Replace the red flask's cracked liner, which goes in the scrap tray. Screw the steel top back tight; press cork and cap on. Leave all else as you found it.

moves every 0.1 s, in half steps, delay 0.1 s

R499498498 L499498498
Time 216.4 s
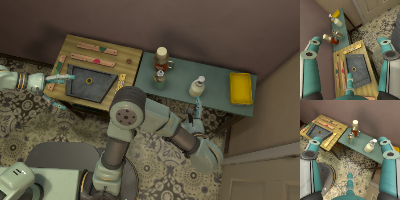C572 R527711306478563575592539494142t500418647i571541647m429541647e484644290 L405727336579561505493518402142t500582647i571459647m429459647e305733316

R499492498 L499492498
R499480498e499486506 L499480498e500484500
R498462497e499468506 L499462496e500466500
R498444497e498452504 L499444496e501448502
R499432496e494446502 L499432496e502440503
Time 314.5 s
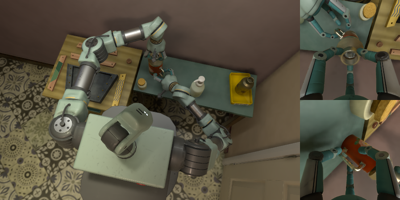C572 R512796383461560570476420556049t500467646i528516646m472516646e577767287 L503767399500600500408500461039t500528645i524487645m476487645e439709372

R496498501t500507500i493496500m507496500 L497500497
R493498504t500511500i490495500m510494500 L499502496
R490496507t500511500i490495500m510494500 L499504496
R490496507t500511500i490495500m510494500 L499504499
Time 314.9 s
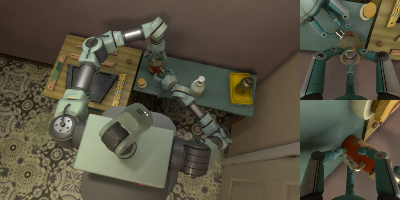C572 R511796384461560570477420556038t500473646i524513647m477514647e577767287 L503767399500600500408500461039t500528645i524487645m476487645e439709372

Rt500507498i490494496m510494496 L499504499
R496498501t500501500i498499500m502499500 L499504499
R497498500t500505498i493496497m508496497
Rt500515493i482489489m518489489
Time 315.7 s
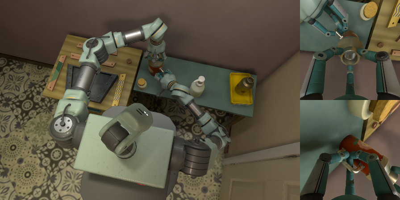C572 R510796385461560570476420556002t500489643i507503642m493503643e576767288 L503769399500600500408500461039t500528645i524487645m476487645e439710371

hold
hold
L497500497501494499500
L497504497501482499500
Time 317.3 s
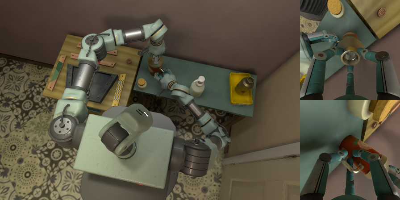C572 R510796385461560570476420556015t500484647i513508647m486508647e576767289 L503770399499600500418499557039t500528645i524487645m476487645e439704373

L499504499500648500500i467522475m533520477
L499504499500648500500
L497504497500648500500
L497504497500646500500
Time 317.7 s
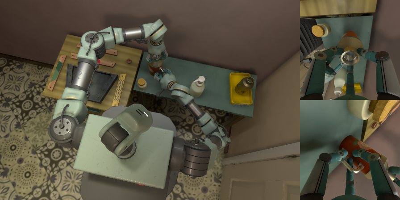C572 R510796385461560570476420556015t500484647i513508647m486508647e576767289 L503770399500600500487500599039t500528645i524487645m476487645e439701373

L497504497500646500500
L497504497500648500500
L497504497499648501500
L499504496499648501500
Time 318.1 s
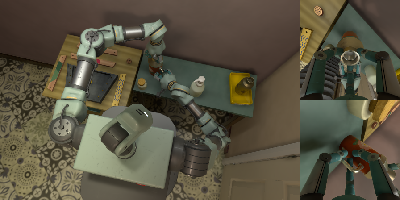C572 R510796385461560570476420556015t500484647i513508647m486508647e576767289 L503770399500600501564499577039t500528645i524487645m476487645e439697373

L499504496499646501500
L499504496500646500500
L499504496500648500500
L497504497500648500500
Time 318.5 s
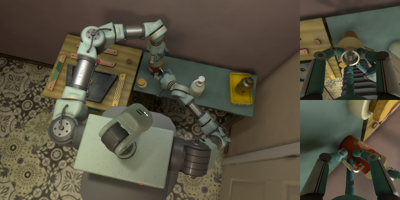C572 R510796385461560570476420556015t500484647i513508647m486508647e576767289 L503770399500600500600500506039t500528645i524487645m476487645e440693373

L497504497500648500500
L497504497500646500500
L497504497501646501500
L497504497501648501500e510500499
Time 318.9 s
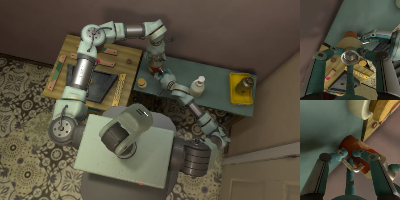C572 R510796385461560570476420556015t500484647i513508647m486508647e576767289 L503770399501600500572499430039t500528645i524487645m476487645e441690373

L497504497501636501500
L497504497500616500500
L497504497500584500500
L497504497500550500500
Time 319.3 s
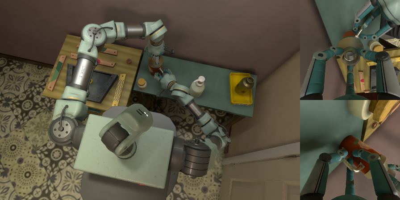C572 R510796385461560570476420556015t500484647i513508647m486508647e576767289 L503770399500600500503500400039t500528645i524487645m476487645e441689373

Rt500499500
hold
hold
hold
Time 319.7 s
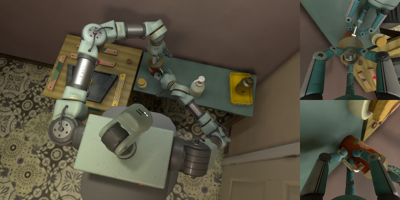C572 R510796385461560570476420556016t500484647i513508647m486508647e576767289 L504770399500600500482500402039t500528645i524487645m476487645e442689373

Lt500477490i474518484m526516485
L497504497501498501500t500492497i490507496m509506496
Lt500501500i501500500m499500500
Lt500502500i501499500m498499500
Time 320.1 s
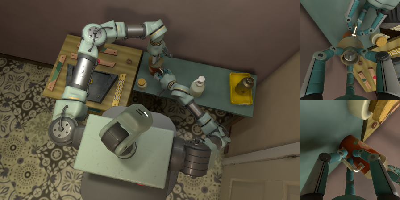C572 R510796385461560570476420556016t500484647i513508647m486508647e576767289 L503770399500600500482500402040t500528645i524487645m476487645e442689373

L497504497500500500500t500503500i502499500m498499500
L497502497500496500500t500504500i502498500m497499500
L497498497500476500500t500513501i512493501m489493501
L497496497501450499500t500520501i519488501m482489501
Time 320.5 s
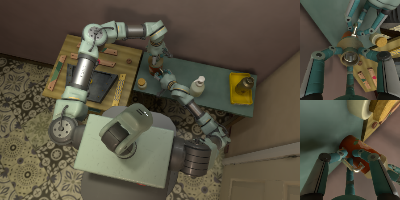C572 R510796385461560570476420556016t500484647i513508647m486508647e576767289 L503771399500600500484500401048t500533646i528485646m472485645e442689373

Rt500501500 L499496499501414499500t500525501i523486501m477486501
L499496499500384500500t500519500i518489500m482489500
L499498499500366500500
L499498499500358500500
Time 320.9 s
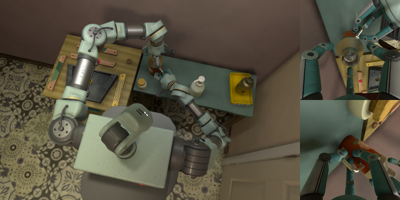C572 R510796385461560570476420556015t500484647i513508647m486508647e576767289 L503771399500600500523500403098t500558647i550472647m451472647e441690373

L497498497500356500500m498499500
L496498498500356500500
Rt500499500 L497496497500356500500
L499496499501356499500
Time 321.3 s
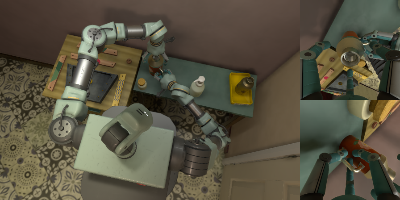C572 R510796385461560570476420556015t500484647i513508647m486508647e576767289 L503771399500600500587500450108t500562647i554469647m447469646e441692373

L499498499501356499500e494526500
L499498499500354500500
L497498497500354500500
L497498497500354500500
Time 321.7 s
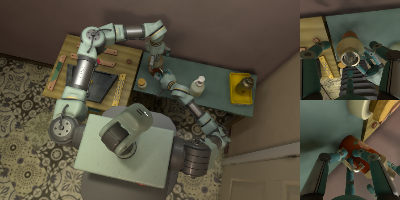C572 R510796385461560570476420556016t500484647i513508647m486508647e576767289 L503771399500600500596500530108t500562647i554469647m446469647e440695373

L497498497500356500500
L499496499500356500500
Rt500501500 L499498499500356500500
L499498499500356500500
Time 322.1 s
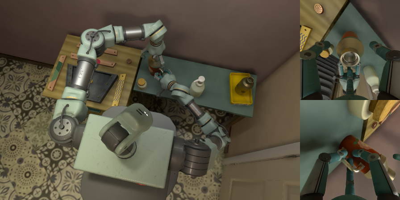C572 R510796385461560570476420556016t500484647i513508647m486508647e576767289 L503771399500600500543500590108t500562647i554469647m446469647e439698373

L497498497500356500500
L497498497500356500500e499532496
L499496496500356500500
L500496497500354500500
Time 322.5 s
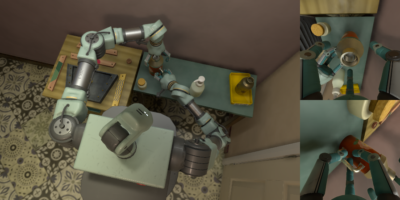C572 R510796385461560570476420556015t500484647i513508647m486508647e576767289 L503771399500600500463500593108t500562647i554469647m446469647e438702373

L499498499500354500500
L499498499500356500500
L499498499500356500500
L499498499500360500500
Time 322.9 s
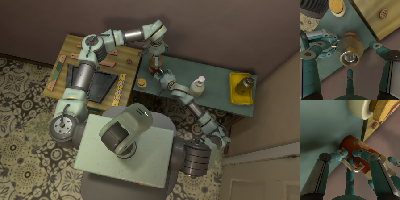C572 R510796385461560570476420556015t500484647i513508647m486508647e576767289 L503771399500600500403500526108t500562647i554469647m446469647e438708372

Rt500499500 L497498497500376500500
L497500497500400500500
L497512497500436500500
L499526499
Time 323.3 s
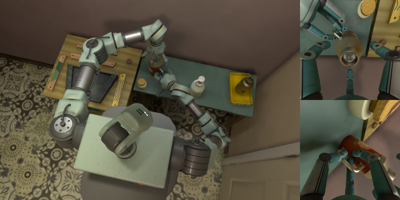C572 R510796385461560570476420556015t500484647i513508647m486508647e576767289 L503771399500600500407500464108t500562647i554469647m446469647e438711371

L499538499
L500542497
L500530497
hold
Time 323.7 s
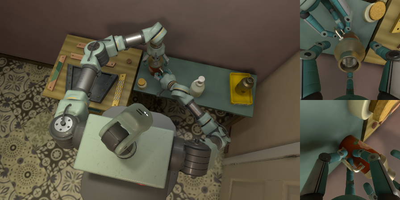C572 R510796385461560570476420556016t500484647i513508647m486508647e576767289 L503777399500600500413500451108t500562647i554469647m446469647e439715370

hold
hold
hold
Lt500490500i493504500m508504500
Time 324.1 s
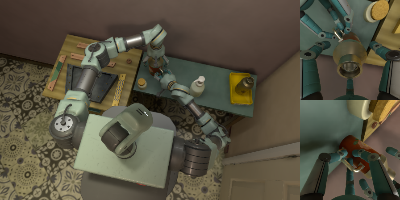C572 R510796385461560570476420556016t500484647i513508647m486508647e576767289 L503779399500600500413500451108t500562647i554469647m446469647e439716370

Lt500487500i490506500m511506500
Li490506500m511506500
Li490506500m510506500
Lt500497500i495502500m504503500
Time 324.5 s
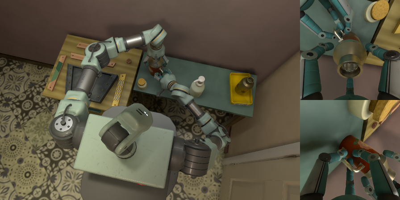C572 R510796385461560570476420556016t500484647i513508647m486508647e576767289 L503779399500600500413500451087t500550647i545474647m456474647e439716370

Lt500509500i499500500m499500500
Lt500495499i484509497m516509497
Lt500479496i468519489m533519489
Lt500466492i457524480m543524480
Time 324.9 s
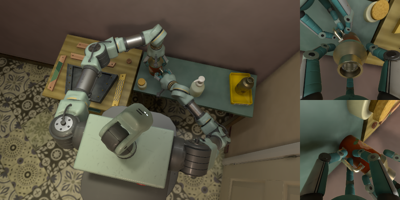C572 R510796385461560570476420556016t500484647i513508647m486508647e576767289 L504779399500600500413500451083t500553647i542476647m459477646e439716370

Li458523481m542522481
Rt500501500 L497496497500512500500
L497496497500538500500
L497496497500572500500
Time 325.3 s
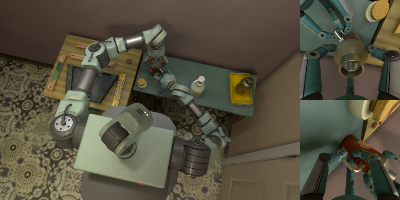C572 R510796385461560570476420556016t500484647i513508647m486508647e576767289 L504779399500600500412500452077t500550646i540478646m461479646e439716370

L497496497500604500500
L496496498500626500500
L497496500500638500500
L497498500500644500500e503480503
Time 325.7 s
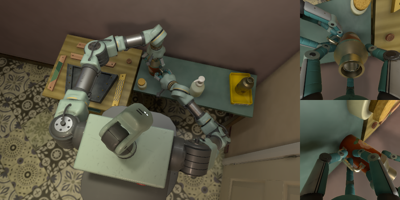C572 R510796385461560570477420556015t500484647i513508647m486508647e576767288 L503779399500600500400500501077t500550646i540478646m461479646e439713371

Rt500499500 L499498499500644500500
L499498499500646500500
L497496497500644500500
L499496499500646500500
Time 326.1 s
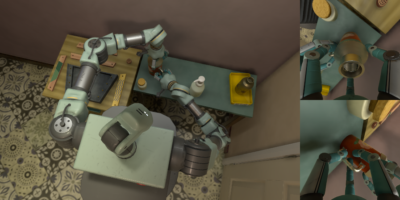C572 R510796385461560570476420556015t500484647i513508647m486508647e576767288 L503779399500600500432500573077t500550646i540478646m461479646e439709372

L499496499500644500500m542520481
L499496499500646500500
L497498497500644500500
L497498497499644499500
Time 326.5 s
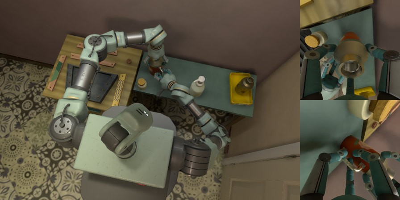C572 R510796385461560570476420556016t500484647i513508647m486508647e576767288 L503779399500600500508500600077t500550646i540478646m461479646e440705372

L497498497500644500500
L499498496500646500500
L500496497500646500500
Rt500501500 L500498497499646501500
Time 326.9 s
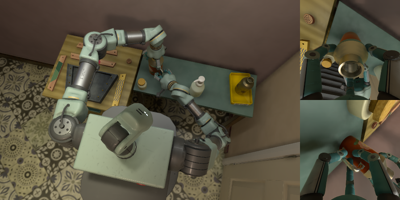C572 R510796385461560570476420556016t500484647i513508647m486508647e576767288 L503780399500600500579500562077t500550646i540478646m461479646e440701373

L499498499500644500500
L497498497500644500500
L497498497500644500500
L497498497500646500500
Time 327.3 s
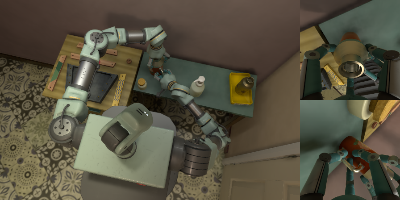C572 R510796385461560570476420556015t500484647i513508647m486508647e576767288 L504780399500600500599500484077t500550646i540478646m461479646e441698373

L497498497500646500500
L497498497501646501500
L497498497501644501500e510496499
L497498497500634500500
